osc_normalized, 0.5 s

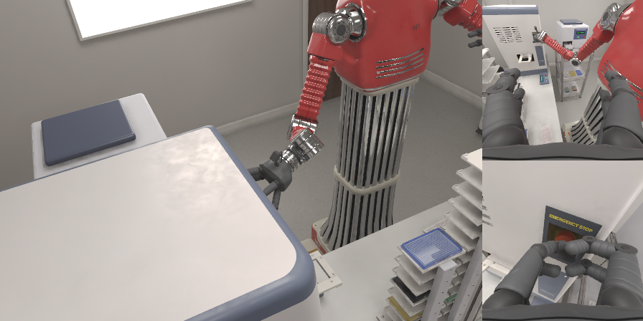R 431 -762 1295, 26 -93 -27, -92 -33 23, 0, tips 0 1 147, 18 11 108, -18 11 108, -18 -12 108. L 354 95 1470, -21 -93 -29, -97 23 -1, 126, tips 18 74 147, 18 -74 147, -18 -74 147, -18 74 147. Camera 1167 -1024 2047, -74 26 -62, 40 91 -9

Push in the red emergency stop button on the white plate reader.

[-0.003, 0.431, 0.000, 0.000, 0.000, 0.000, 1.00, 0.000, 0.000, 0.000, 0.000, 0.000, 0.000, 0.000, 0.000, 0.000, 0.000, 0.000, 0.000, 0.000, 0.000, 0.000, 0.000, 0.000, 0.000, -1.00, 0.000, 0.000, 0.000, 0.000, 0.000, 0.000, 0.000, 0.000, 0.000, 0.000, 0.000, 0.000]
